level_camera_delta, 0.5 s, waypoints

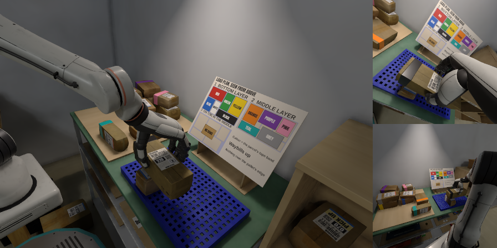R -53 425 501, 0 100 -1, 79 0 61, 70, tips 22 20 177, 30 112 178, 6 113 178, -18 113 173, -39 112 155. Base. Camera 625, 4 51 86, 100 -8 0

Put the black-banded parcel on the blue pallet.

R567510403498498499485t499520497i499489499m500494499r500497499l500499500 B500500500
